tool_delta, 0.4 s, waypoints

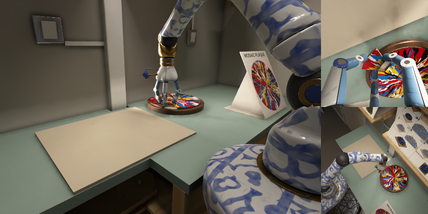R 28 231 760, 0 100 -1, 15 1 99, 41, tips 0 -27 146, 26 15 146, -25 15 146. Base. Camera 294, 0 32 95, 100 -1 0

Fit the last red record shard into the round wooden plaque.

R488536506499500505485t500505498i492497498m506495498 B500500500
